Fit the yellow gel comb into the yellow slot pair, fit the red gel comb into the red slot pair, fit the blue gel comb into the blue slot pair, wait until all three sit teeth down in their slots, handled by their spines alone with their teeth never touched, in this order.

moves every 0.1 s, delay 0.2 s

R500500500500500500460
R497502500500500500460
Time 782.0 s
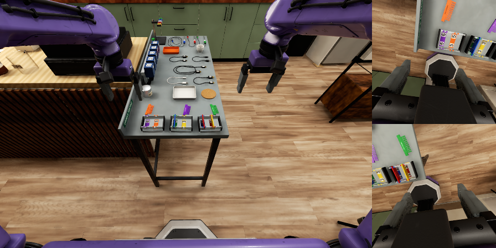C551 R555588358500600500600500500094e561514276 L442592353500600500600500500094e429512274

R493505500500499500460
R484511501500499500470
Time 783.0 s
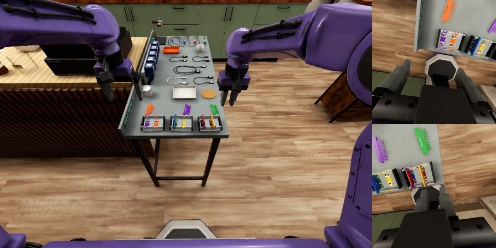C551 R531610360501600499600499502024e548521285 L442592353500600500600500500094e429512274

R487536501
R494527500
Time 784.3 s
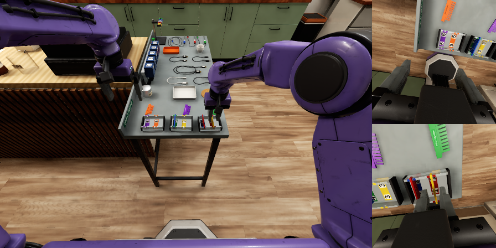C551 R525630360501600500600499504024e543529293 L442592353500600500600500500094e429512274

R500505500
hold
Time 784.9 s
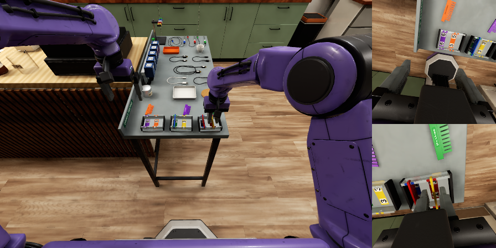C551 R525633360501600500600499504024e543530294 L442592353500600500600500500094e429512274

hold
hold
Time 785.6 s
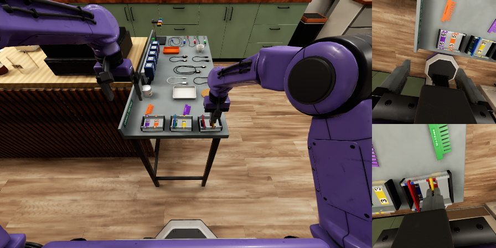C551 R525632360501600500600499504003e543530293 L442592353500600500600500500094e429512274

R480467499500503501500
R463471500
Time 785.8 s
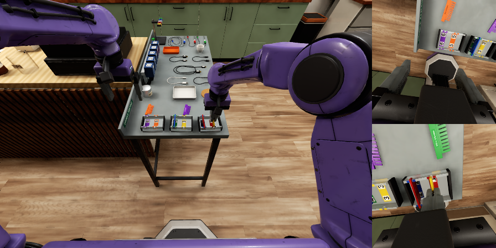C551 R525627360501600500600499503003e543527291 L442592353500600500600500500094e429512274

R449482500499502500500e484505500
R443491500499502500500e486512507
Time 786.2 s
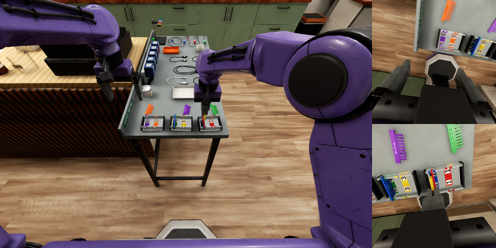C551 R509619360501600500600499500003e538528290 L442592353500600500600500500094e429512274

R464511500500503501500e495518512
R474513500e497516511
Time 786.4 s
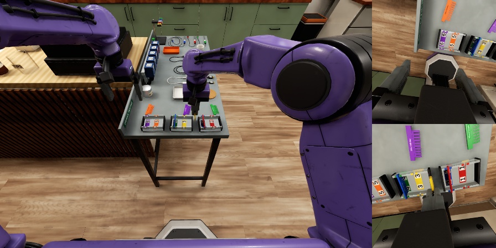C551 R500620360500600499600500499003e536531292 L442592353500600500600500500094e429512274

R484513500e498512508
R492511500e499507505
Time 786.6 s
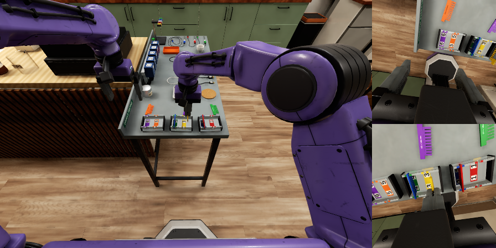C551 R495622360500600499600500497003e535535295 L442592353500600500600500500094e429512274

hold
hold
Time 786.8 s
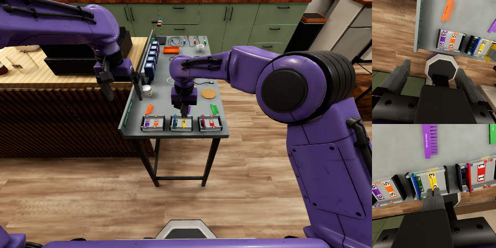C551 R493624360500600499600500497003e535536296 L442592353500600500600500500094e429512274

hold
hold
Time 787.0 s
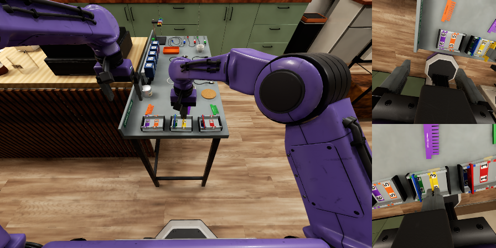C551 R493625360500600499600500497003e535537296 L442592353500600500600500500094e429512274

R500501500
R501503501501501500500
R501505501e502502502
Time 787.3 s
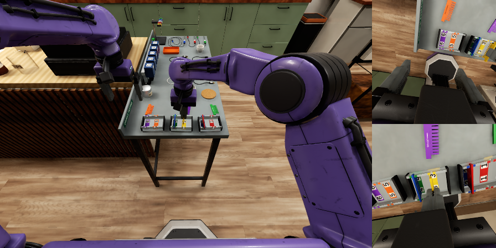C551 R493625360500600499600500497003e535536296 L442592353500600500600500500094e429512274

R501506501e504504504
R500507500e505505505
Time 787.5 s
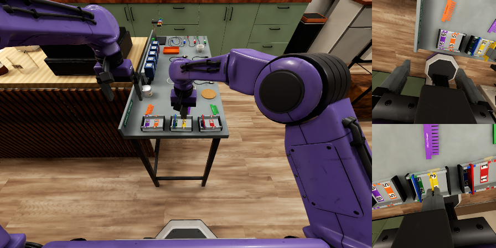C551 R493626361500600500600500496003e535537296 L442592353500600500600500500094e429512274

R500507500e503505505
R500507500e501504503
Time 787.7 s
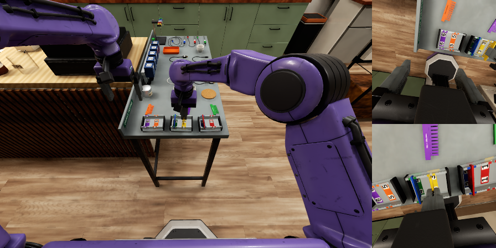C551 R493627361500600500600500496003e536537297 L442592353500600500600500500094e429512274

R500507500e499503502
R500506500e499503502
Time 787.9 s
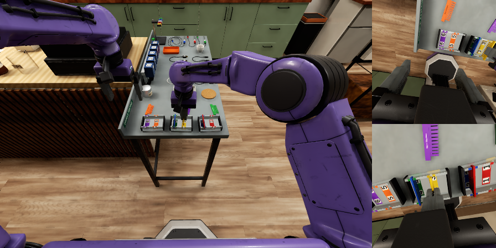C551 R493628361500600500600500496003e536538298 L442592353500600500600500500094e429512274

R500506500e499503502
R500506500e499503502
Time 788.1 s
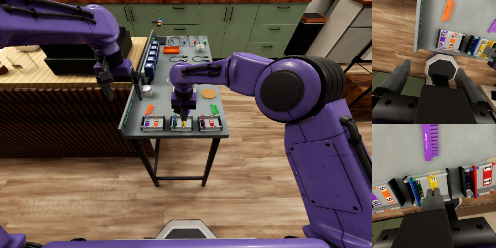C551 R493630361500600500600500496003e536539298 L442592353500600500600500500094e429512274

R500507500e499503501
R500507499e499503502
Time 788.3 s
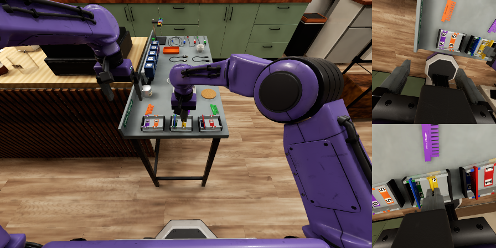C551 R493631361500600500600500496003e536539298 L442592353500600500600500500094e429512274

R500507499
R500507499500500499500
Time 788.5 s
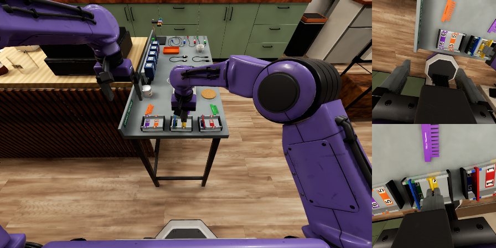C551 R493632361500600500600501496003e536540299 L442592353500600500600500500094e429512274

hold
hold
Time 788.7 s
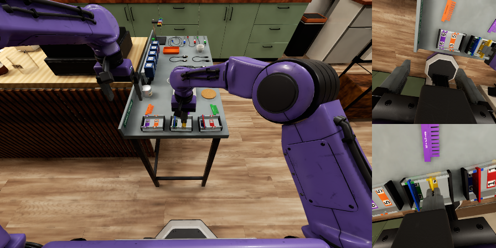C551 R493633361500600500600500496003e536540299 L442592353500600500600500500094e429512274

hold
R500501500500500500521
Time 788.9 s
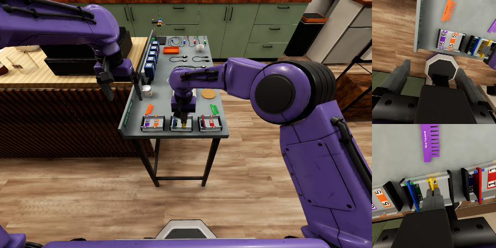C551 R493633361500600500600500496003e535541299 L442592353500600500600500500094e429512274

hold
hold
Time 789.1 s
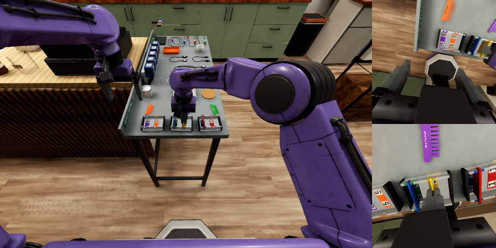C551 R493633361500600500600500496021e535541299 L442592353500600500600500500094e429512274

hold
R500497500
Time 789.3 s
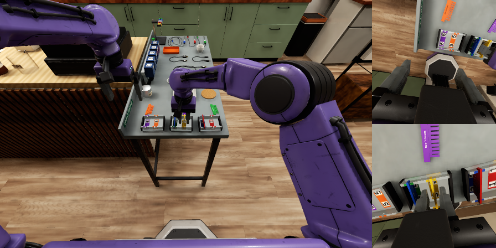C551 R493634360500600500600500496024e535541299 L442592353500600500600500500094e429512274

R500493500
R502485500
R505475500500498500500
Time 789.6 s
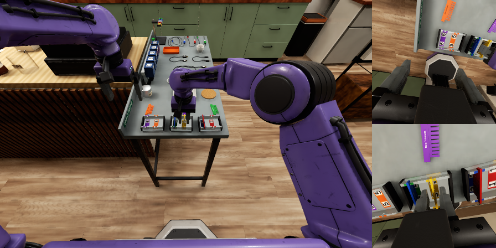C551 R493633361500600500600500496024e535540299 L442592353500600500600500500094e429512274

R515471500
R530472499500497501500
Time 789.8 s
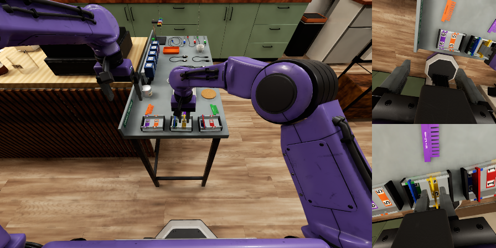C551 R493630361500600500600500496024e536538298 L442592353500600500600500500094e429512274

R542482499500497500500
R545493499500497500500
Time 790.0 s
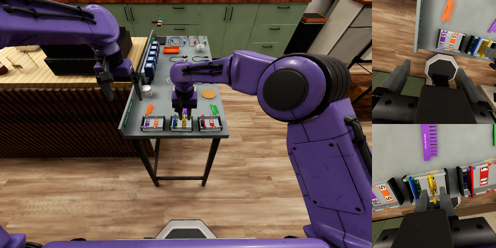C551 R496625361500600500600500498024e540535296 L442592353500600500600500500094e429512274

R540503499500497500500
R530510499499497500500
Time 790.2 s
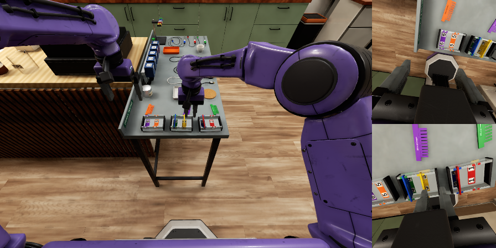C551 R504622360500600501600500500024e545531295 L442592353500600500600500500094e429512274

R520513500
R511513500
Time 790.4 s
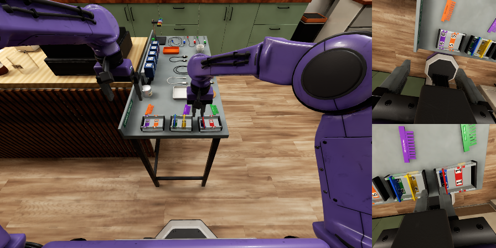C551 R511623360499600501600501502024e549530295 L442592353500600500600500500094e429512274

R504509500
hold
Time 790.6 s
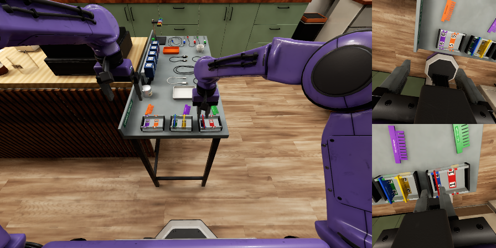C551 R514625360500600500600500503024e550531295 L442592353500600500600500500094e429512274

hold
hold
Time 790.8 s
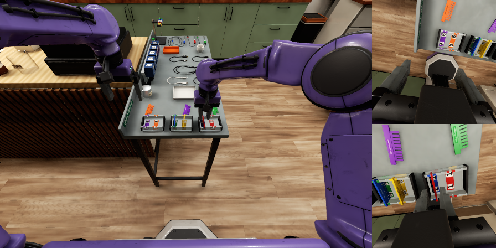C551 R515627360500600500600500503024e550531296 L442592353500600500600500500094e429512274

R500505499500499500500
R501510499
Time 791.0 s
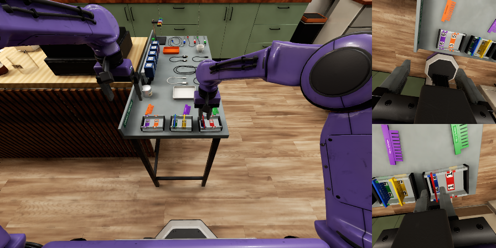C551 R515627360500600500600500503024e550531296 L442592353500600500600500500094e429512274

R501515499500499500500
R501514500e502507505
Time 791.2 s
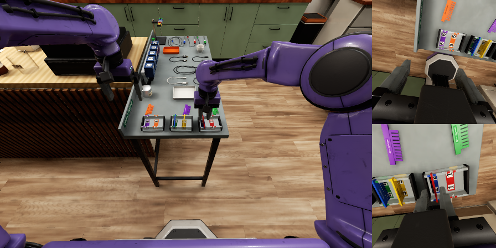C551 R515628360500600500600500504024e550532296 L442592353500600500600500500094e429512274

R500512500
R500509500
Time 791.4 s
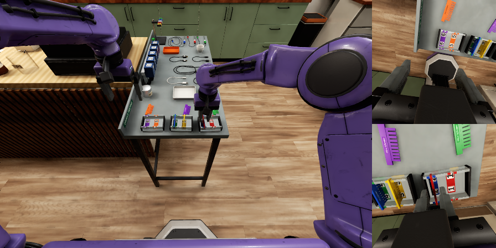C551 R515631360500600500600500504024e550533297 L442592353500600500600500500094e429512274

hold
hold
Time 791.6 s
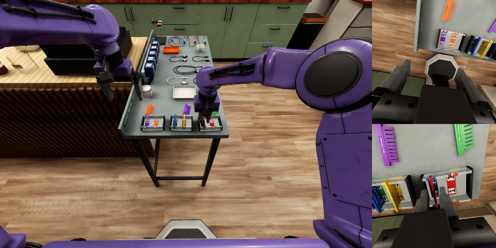C551 R515633360500600500600500504024e550534298 L442592353500600500600500500094e429512274

hold
R500500500500500500476
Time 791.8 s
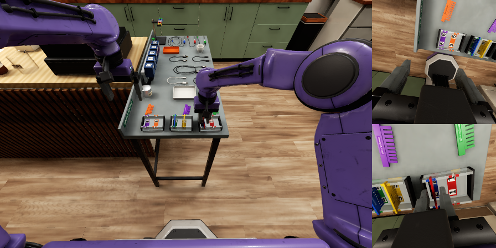C551 R515633360500600500600500504024e550534298 L442592353500600500600500500094e429512274

hold
hold
hold
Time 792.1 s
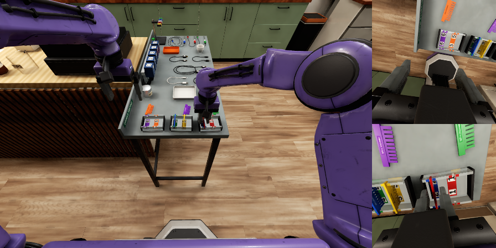C551 R515633360500600500600500504003e550534298 L442592353500600500600500500094e429512274

R500499500
R500495500
R500490500
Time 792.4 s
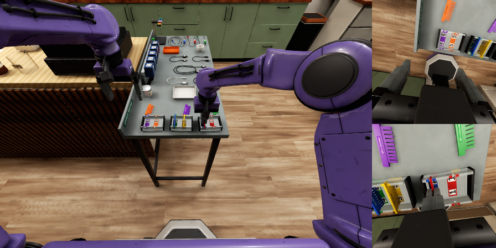C551 R515633360500600500600500504003e550534298 L442592353500600500600500500094e429512274

R500480499
R502473499
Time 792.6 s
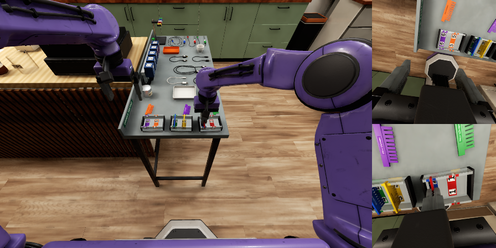C551 R515632360500600500600500504003e551533297 L442592353500600500600500500094e429512274

R512472500
R523479501
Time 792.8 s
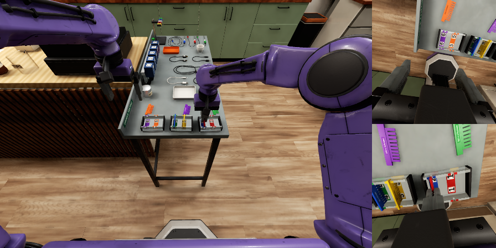C551 R515627360500600500600500504003e551531296 L442592353500600500600500500094e429512274

R528491502
R525502501
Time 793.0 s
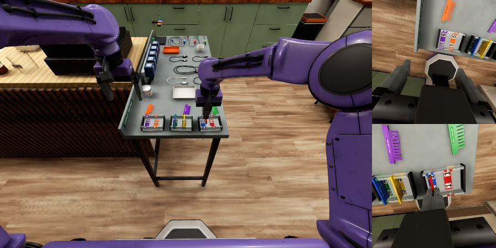C551 R519623360500600500600500504003e554529294 L442592353500600500600500500094e430512274

R516508501
R507509500
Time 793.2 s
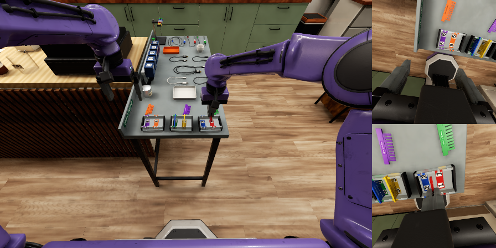C551 R523623360500600500600500504003e556528294 L442592353500600500600500500094e429512274

R501506500
hold
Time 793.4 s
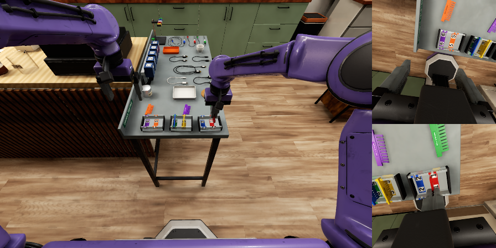C551 R525624360500600500600500504003e557529294 L442592353500600500600500500094e429512274

hold
R501500500
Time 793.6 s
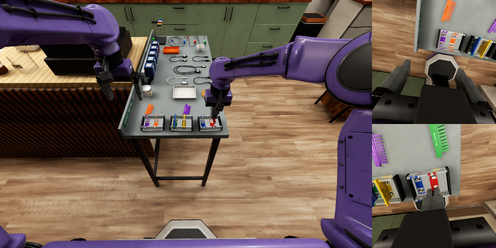C551 R525625360500600500600500504003e557529294 L442592353500600500600500500094e429512274

hold
hold
R500502500
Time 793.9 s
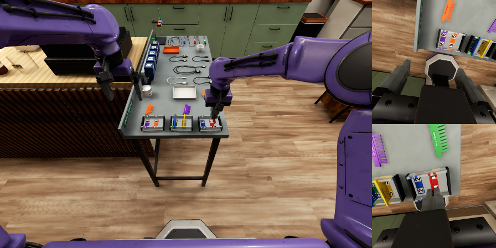C551 R525625360500600500600500504003e557529294 L442592353500600500600500500094e429512274

R500505500
R501507500
